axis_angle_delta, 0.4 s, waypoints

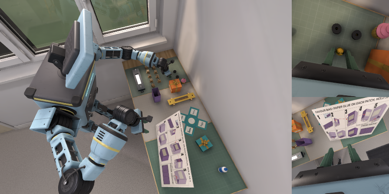R 485 -215 373, 39 6 -92, 19 -98 2, 45. L 632 403 22, 35 16 -92, 41 -91 -1, 34. Base. Camera 552 -455 1142, -9 48 -87, 99 8 -6

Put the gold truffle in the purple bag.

right position: 0.0 0.0 0.0
left position: 0.0 0.0 0.0; rotation: -0.18 0.60 0.78 0.1; gripper: 2.8
